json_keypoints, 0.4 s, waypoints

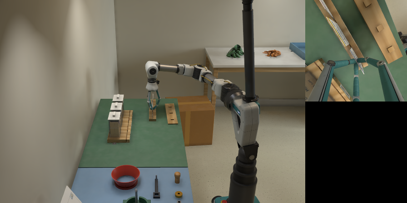R 502 -535 75, 0 0 -100, -37 93 0, 0, tips 0 -5 199, 7 5 200, -5 3 199. Base. Camera 808 1618 1156, -13 -89 -43, -99 14 0
{"arm": {"points": [502.1, -534.8, 195.4, 505.4, -544.8, 75.5, 497.9, -525.9, 75.4], "thumb": [0.0, -4.5, 199.5], "index": [7.4, 4.8, 199.6], "middle": [-5.3, 3.4, 199.4]}, "base": [0.0, 0.0, 0.000]}

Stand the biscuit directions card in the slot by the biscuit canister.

{"arm": {"points": [502.9, -534.4, 207.7, 506.8, -545.9, 87.8, 498.1, -524.0, 87.7], "thumb": [0.0, 7.0, 194.9], "index": [-7.2, -4.1, 192.7], "middle": [8.0, -4.6, 193.3]}, "base": [0.1, 0.0, 0.000]}
